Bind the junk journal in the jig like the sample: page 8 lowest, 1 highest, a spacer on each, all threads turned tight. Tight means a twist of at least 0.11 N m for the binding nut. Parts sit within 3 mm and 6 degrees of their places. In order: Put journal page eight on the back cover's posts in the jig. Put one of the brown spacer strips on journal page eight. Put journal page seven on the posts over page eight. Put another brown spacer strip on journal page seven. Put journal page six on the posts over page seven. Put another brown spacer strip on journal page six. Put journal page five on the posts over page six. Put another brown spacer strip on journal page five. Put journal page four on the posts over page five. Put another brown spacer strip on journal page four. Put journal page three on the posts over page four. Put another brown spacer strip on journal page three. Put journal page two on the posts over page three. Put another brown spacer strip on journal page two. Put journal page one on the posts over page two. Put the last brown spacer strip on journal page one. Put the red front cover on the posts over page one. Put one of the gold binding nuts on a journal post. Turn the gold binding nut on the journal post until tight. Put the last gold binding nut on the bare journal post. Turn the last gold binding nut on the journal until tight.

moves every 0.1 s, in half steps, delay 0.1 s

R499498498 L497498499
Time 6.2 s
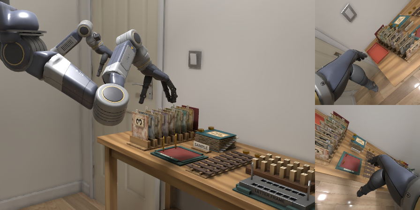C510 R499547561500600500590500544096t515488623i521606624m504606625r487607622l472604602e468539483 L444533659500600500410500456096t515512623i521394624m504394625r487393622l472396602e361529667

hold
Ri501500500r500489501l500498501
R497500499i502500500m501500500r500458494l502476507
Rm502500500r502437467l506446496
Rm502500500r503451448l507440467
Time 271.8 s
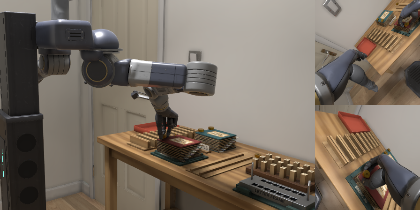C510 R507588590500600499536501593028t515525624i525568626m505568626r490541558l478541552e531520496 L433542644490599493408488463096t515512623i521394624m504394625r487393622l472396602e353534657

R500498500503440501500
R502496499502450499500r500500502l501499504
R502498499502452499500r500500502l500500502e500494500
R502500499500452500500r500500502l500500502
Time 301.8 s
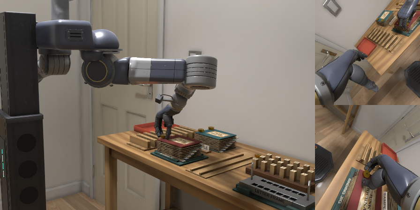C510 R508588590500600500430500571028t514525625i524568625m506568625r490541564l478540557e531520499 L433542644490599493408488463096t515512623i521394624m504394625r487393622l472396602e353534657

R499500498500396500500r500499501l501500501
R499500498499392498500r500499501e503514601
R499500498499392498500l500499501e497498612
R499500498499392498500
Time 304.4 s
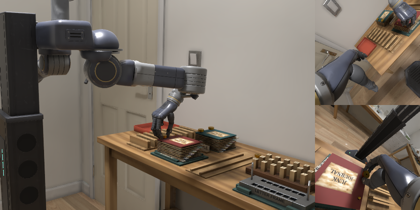C510 R507588590500600500414500449019t515528624i524562625m506562625r490540560l479540554e529526534 L433542645490599493408488463096t515512623i521394624m504394625r487393622l472396602e353534657

R501500497500602500500
R501500497501612502500i499495499r500501498l500501498
R501500497503614501500t502514497m500491497r500501498l500501498e499520385
R501500497502614499500t502516496i499493498
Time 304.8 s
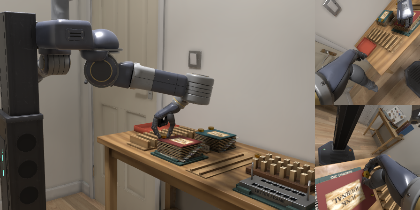C510 R507589591500600500403500523019t514528624i524562625m506563625r490541557l478541552e531531516 L433542645490599493408488463096t515512623i521394624m504394625r487393622l472396602e353534657

R500500496500610500500t502517495i498492497m499489496r500501499e488492401
R498500496500596500500r499502499
R499500498500582500500e498434455
R499500498500574500500e505386485
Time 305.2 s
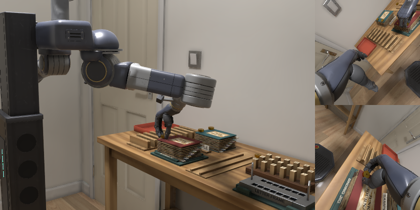C510 R507588590500600500453500588018t515529624i523561625m505562626r490543556l478542551e530524493 L433542645490599493408488463096t515512623i521394624m504394625r487393622l472396602e353534657

R501500497500562500500t502511497i499495499m501492497e503388503
R498500496500552500500t502513496i499494498e499408522
R498500496500548500500t502515496i499493498m500491496
R497500497500546500500t501514496i499494498
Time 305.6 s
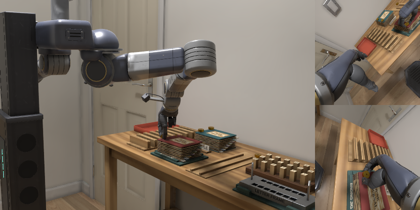C510 R508588590500600500489500599019t515528624i523562625m507563626r489543556l478542551e530507495 L433542645490599493408488463096t515512623i521394624m504394625r487393622l472396602e353534657

R497500497500550500500t501512497i499495499m499492497
R497500497500564500500t501514496i499494498m500491496
R499500498500576500500t502516496i499493498m500490496
R499500498500580500500t504517495m500489495e509574542
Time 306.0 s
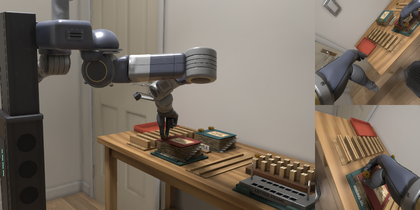C510 R507589590500600500532500595019t513529624i523561625m506563626r489543556l478542551e530512496 L433542645490599493408488463096t515512623i521394624m504394625r487393622l472396602e353534657

R501500497500582500500e508558564
R501502497500582500500t507517495m499488495
R499502498500574500500e500540582
R497500499500564500500
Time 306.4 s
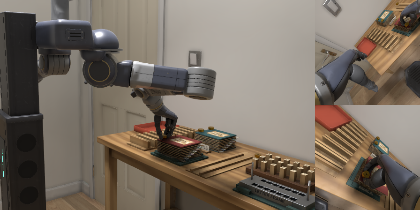C510 R508589590500600501580500560017t510530623i524561625m506562625r489543556l478542551e532526508 L433542645490599493408488463096t515512623i521394624m504394625r487393622l472396602e353534657

R497500499498552501500t511517495i498492497m499491496
R496502500498538501500
R496502500498520501500t513517495
hold
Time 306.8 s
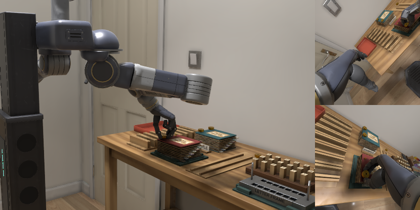C510 R508589590500600501595500530016t509530623i524562625m505560624r489543556l478542551e531532520 L433542645490599493408488463096t515512623i521394624m504394625r487393622l472396602e353534657

R496500500500502500500
Rt514516495i498490497
hold
R497498499500500500500
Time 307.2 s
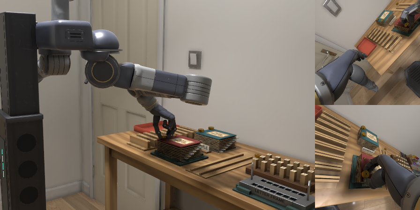C510 R508589590501600501596499529016t510531623i524563625m505560624r489543556l478542551e531532521 L433542645490599493408488463096t515512623i521394624m504394625r487393622l472396602e353534657

Rt514516495m500493497
R498500501
Ri497488496
Rt510512497i498492497m500496498
Rt503503499i499498499m500499499
Rt500499500i500501500m500501500
Rt500498500i500502500m500502500
Rt501497500i500503500m500503500
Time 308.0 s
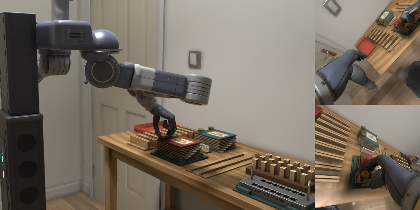C510 R508589590501600501596499529018t510529623i524564625m505560624r489543556l478542551e531532521 L433542645490599493408488463096t515512623i521394624m504394625r487393622l472396602e353534657

Ri500503500m500503500
Rt501498500m500502500
Rm500502500
Rt501500500m500501500
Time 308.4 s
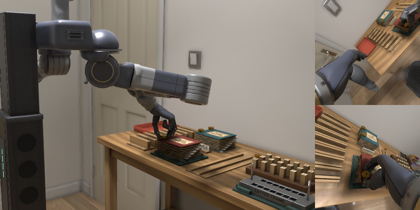C510 R508589590501600501596499529025t511526623i524567625m505565624r489543556l478542551e531532521 L433542645490599493408488463096t515512623i521394624m504394625r487393622l472396602e353534657

hold
Rt502500500i500501500m500502500r500499502l500500502
Rt503500501m501503501r500498506l501498505
Rr500499504l500499503
Rt502503501i499495500m501497501r500499508l501498506
Rt502504500m500495500
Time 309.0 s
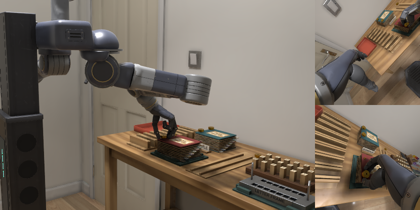C510 R507589590501600501596499529027t514526624i524568625m506568625r490541560l478540555e531532521 L433542645490599493408488463096t515512623i521394624m504394625r487393622l472396602e353534657

Rt501505500i500495500m500495500l501499504
Rt501500500i500500499
Rt501506499i499497499m500497499r500500499
Rt502513496i499494498m500495497r500500497l500500497
Rt502518495i499492498m500492497l501500497
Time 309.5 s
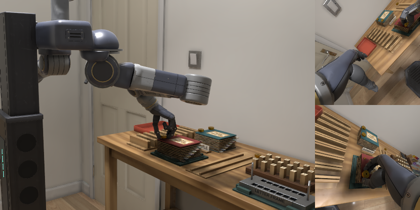C510 R508589590501600501596499529021t515528624i523564625m506563625r490541566l479539560e531532521 L433542645490599493408488463096t515512623i521394624m504394625r487393622l472396602e353534657

Rr500500497
Ri499492498m499492497r500500497l501501497
hold
Rr500500497l500500498
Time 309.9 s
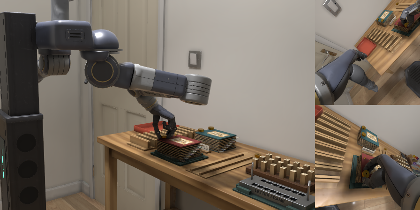C510 R507589590501600501596499529019t515529624i524563625m506563625r490541562l479539556e531532521 L433542645490599493408488463096t515512623i521394624m504394625r487393622l472396602e353534657

Rt501516495r500501497l500500498
hold
Rr500501497l500501498
hold
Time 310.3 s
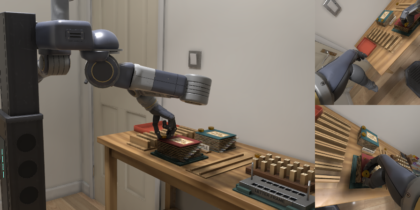C510 R507589590501600501596499529019t515529624i524563625m506563625r490541559l479540553e531532521 L433542645490599493408488463096t515512623i521394624m504394625r487393622l472396602e353534657

hold
Rr500501499l500501499
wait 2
Rt501515496r500500501l500500501
Rt500500499i501501500m498501500r500499502l500499502
Rt500495500i503504500m498504500r500499502
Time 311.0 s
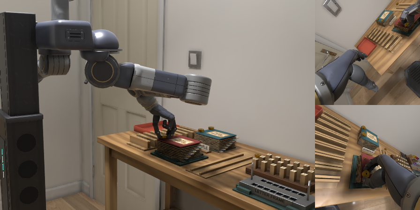C510 R507589590501600501596499529020t515529624i524563625m505563625r490542557l478541552e531532521 L433542645490599493408488463096t515512623i521394624m504394625r487393622l472396602e353534657

Rt498496500i504503500m500505500r500499502l501499502
Rt495498500i505500500m503505500r500500502
Rt493500500i505496500m506504500r500500502l501500502
Rt493501500i505495500m506502500
